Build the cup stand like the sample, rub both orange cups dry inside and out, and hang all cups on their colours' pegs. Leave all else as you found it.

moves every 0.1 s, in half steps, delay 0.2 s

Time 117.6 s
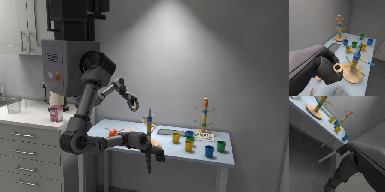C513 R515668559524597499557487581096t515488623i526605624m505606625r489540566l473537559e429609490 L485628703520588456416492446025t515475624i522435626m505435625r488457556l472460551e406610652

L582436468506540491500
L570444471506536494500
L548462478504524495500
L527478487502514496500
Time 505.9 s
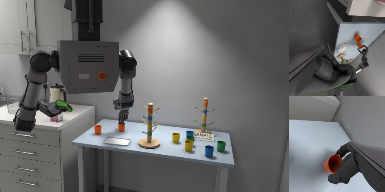C513 R453681756503599486473514595058t515510624i524583625m505583625r489540566l473538560e467608662 L358624668588474540469405506002t510469625i521452625m505452626r488457556l472460551e341619573

Rt500499500i500495500m500495500
Rt500506500i500498500m500498500
Rt501517498i500494499m500494498r500500498l500500498
Rt502528495i499490498m500491497r500500497
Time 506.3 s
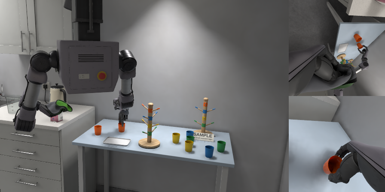C513 R453681756503599486473514595054t515510624i523579625m505578626r489540566l473538560e467608662 L358624668588474540469405506002t510469625i521452625m505452626r488457556l472460551e341619573

Rt502527495i499488498m500489497l500500497
Rt502527495i499485498m500486497r500500497
Rr500500497l500500498
Rl500500498
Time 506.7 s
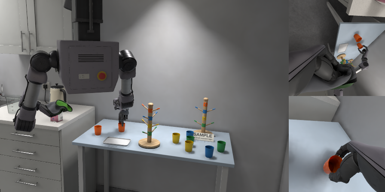C513 R453681756503599486473514595050t515514624i523580625m505579625r489540563l473538557e467608662 L358624668588474540469405506002t510469625i521452625m505452626r488457556l472460551e341619573

R500496500r500500497l500500498
R502470499
R502442496501504502500r500501497l500501498
R502418489501510509500
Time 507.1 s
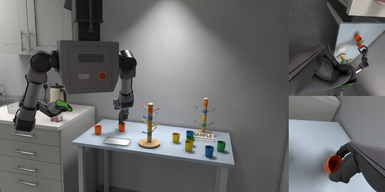C513 R453680756503599486473514595050t515514624i523579625m505579625r489540559l473538555e468609661 L358624668588474540469405506002t510469625i521452625m505452626r488457556l472460551e341619573

R503408479499516517500
R501400468499522527500r500501499l500501498
R493396457498528537500
R483396449495530544500
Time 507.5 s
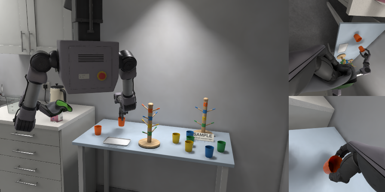C513 R453663753494599487480511597050t515514624i523579625m505579625r488541557l473539553e476613654 L358624668588474540469405506002t510469625i521452625m505452626r488457556l472460551e341619573

R472396446490530547500
R465394449483526551500
R461394454479522552500
R463392462473518551500
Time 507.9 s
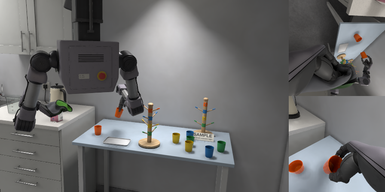C513 R448641742462592488498512599050t515514624i523579625m505579625r488542556l472540551e489615647 L358624668588474540469405506002t510469625i521452625m505452626r488457556l472460551e341619573

R469394467471516547500
R480400473470512541500
R489414476470508534500
R495436484476504525500
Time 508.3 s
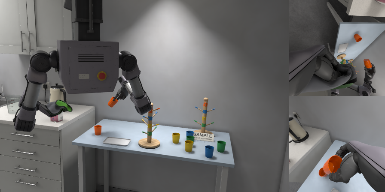C513 R440618734432571481504530595050t515514624i523579625m505579625r488542556l472540551e502609649 L358624668588474540469405506002t510469625i521452625m505452626r488457556l472460551e341619573

R498458489484502515500
R499480496491500508500
hold
R501498502
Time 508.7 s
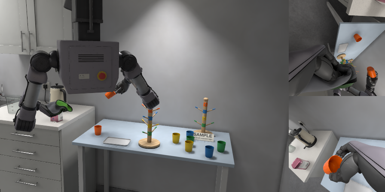C513 R438606730422557474502544590050t515514624i523579625m505579625r488542556l472540551e510603653 L358624668588474540469405506002t510469625i521452625m505452626r488457556l472460551e341619573

hold
R500500500
Rt504527495r500501499l500501499 B501495497
B502485492
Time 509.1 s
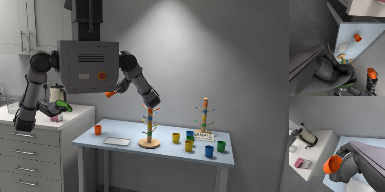C513 R438605731422556473501544590050t515514624i523579625m505579625r488542556l472540551e510603653 L358624668588474540469405506002t510469625i521452625m505452626r488457556l472460551e341619573

B503473486
B505463480
B506454475
B507446471
